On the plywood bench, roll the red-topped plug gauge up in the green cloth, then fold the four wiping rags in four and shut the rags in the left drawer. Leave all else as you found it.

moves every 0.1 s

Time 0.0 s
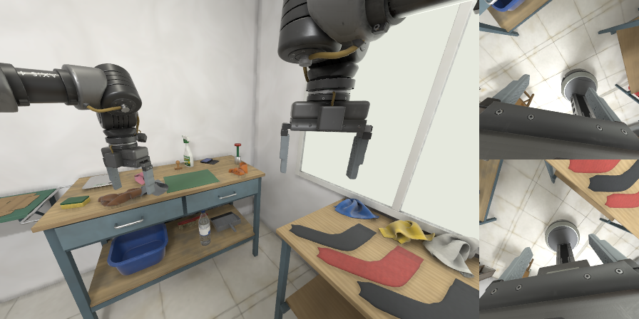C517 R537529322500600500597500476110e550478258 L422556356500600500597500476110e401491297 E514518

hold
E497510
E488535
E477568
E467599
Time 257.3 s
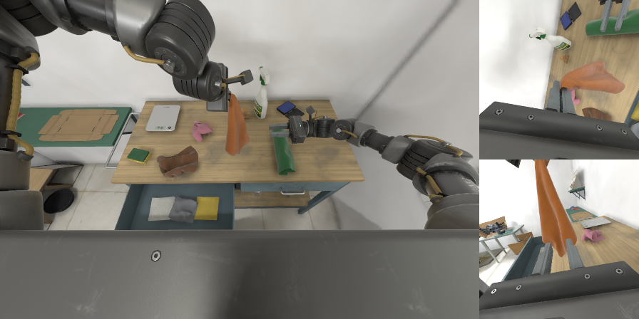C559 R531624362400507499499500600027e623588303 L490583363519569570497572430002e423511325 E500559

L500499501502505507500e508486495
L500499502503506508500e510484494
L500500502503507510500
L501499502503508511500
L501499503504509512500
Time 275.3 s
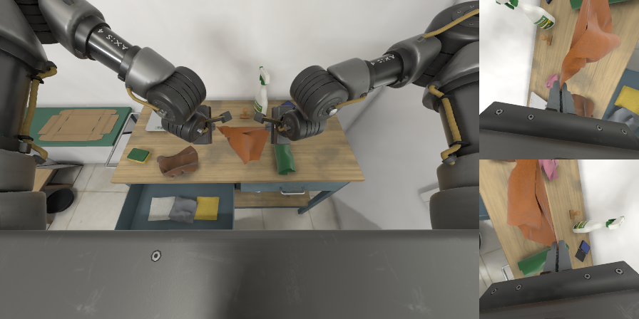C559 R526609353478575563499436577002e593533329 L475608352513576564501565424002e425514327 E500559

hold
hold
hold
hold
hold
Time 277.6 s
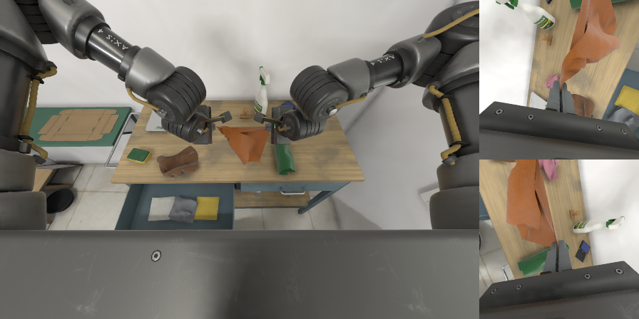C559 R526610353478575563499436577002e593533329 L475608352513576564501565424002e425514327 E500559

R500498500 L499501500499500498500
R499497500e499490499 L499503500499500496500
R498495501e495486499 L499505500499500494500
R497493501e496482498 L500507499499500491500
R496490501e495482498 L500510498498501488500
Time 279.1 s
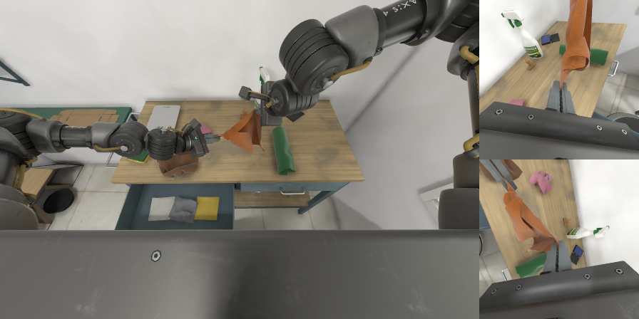C559 R515592356479575563499436577002e583513326 L479623350566552554539537416002e372566307 E500559

R484483504 L510508499497501479500e494532483
R486485503 L509508498498501480500e498528487
R489486503 L508506498498502482514e500524489
R494489502 L506504498498501486500
R498493501 L503501499499501490521
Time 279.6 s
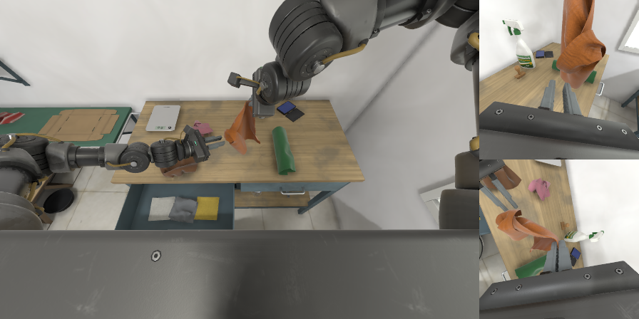C559 R509585357479575563499436577002e578508325 L483626350580533551546521414022e370579300 E500559

R500495501 L501500499499500492500
R500496501501499498500 L498499498499500491500
R499495502503496493500 L492498493498501488500
R498495504505493488500e481482493 L486498489498501486500
R497494504506491485500e476477490 L482497487498501486500
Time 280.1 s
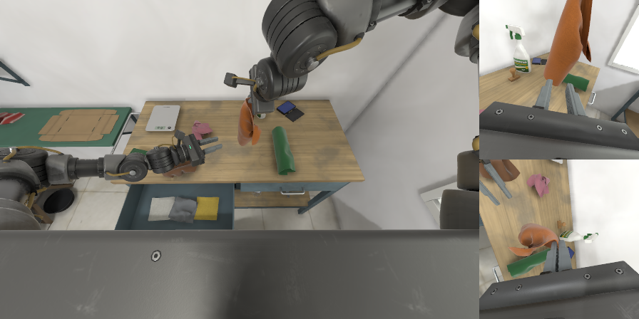C559 R509583359482574565487433573002e574504323 L479625347585519549548510413026e367584294 E500559

R496494504506490484500e475480491 L482498486498501487500
R498495504507490483500 L485498488498501489500
R500496505507491483500e474486492 L489499491499500492500
R501498506507490483500e472484489 L494499495499500495500
R500498505507490483500e474487490 L497499497
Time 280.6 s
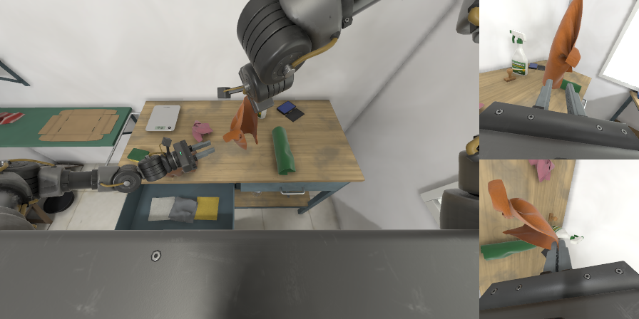C559 R508581361491571570459433562002e561496319 L473625342587507548548501413026e363587287 E500559

R500498504507490483500e477493494
R500498504507491484500e479497496
R500499505507491484500e480498496
R500499504507490483500
R500498504507490483500e478496493
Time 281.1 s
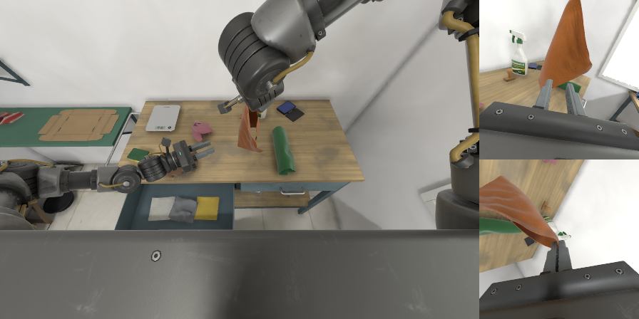C559 R508581363498562578429444543002e551494316 L473624342587507548548500412026e363587286 E500559

R500498504507490483500e474491488
R500498503507490483500e474493488
R500498503507491483500
R500499503506492485500 L500500500
R501499504505492487500
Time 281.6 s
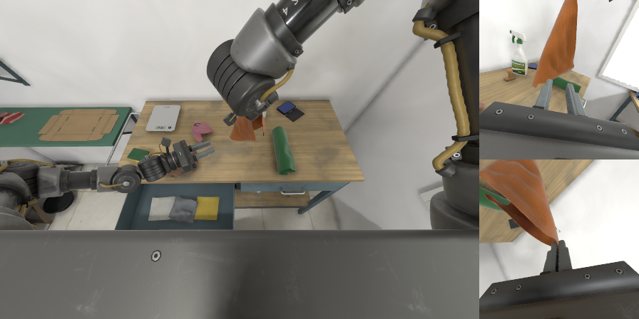C559 R508580366502553585410463524002e540492312 L473624342587507548548500412026e363587287 E500559

R501499503504493489500
R500499501504494491500
R500499500503496493500
R500499500502498496500
R500499500501499498500
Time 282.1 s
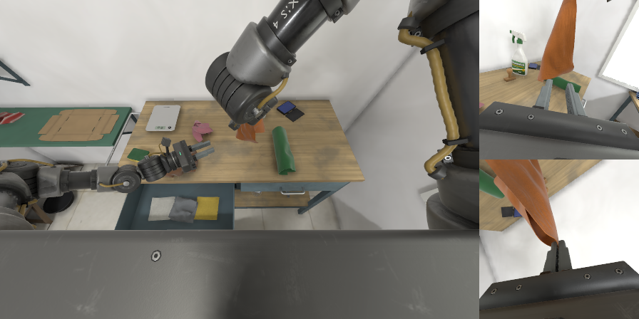C559 R508579366501548588405474516002e536493311 L473624342587507548548500412026e363587287 E500559

hold
hold
hold
R500500500
hold
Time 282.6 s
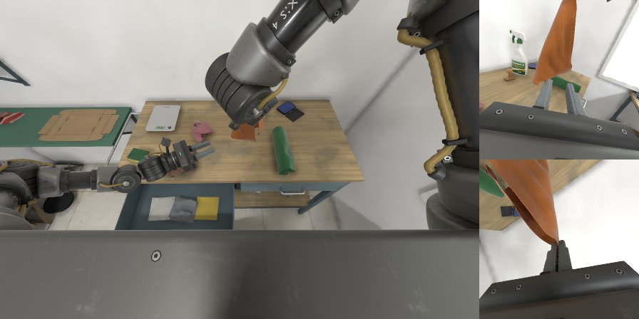C559 R508579366501548588405474515002e535493311 L473624342587507548548500412026e363587287 E500559

hold
hold
hold
hold
hold
